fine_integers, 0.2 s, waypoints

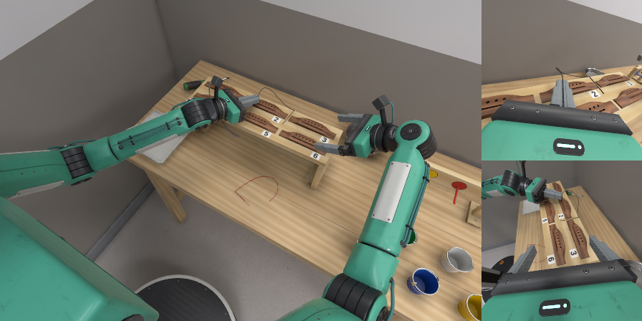R 719 -223 247, 13 84 -52, 99 -14 2, 110. L 764 42 198, 87 -44 -24, -45 -89 1, 1. Camera 183 -281 871, 45 30 -84, 52 -86 -3
71884,-22332,24650,-17241,-15182,-9884,10980,76423,4153,19809,22067,-5184,17233,97

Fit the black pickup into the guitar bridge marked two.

71881,-22324,24655,-17239,-15182,-9887,11000,76425,4099,19457,22257,-5364,17172,358
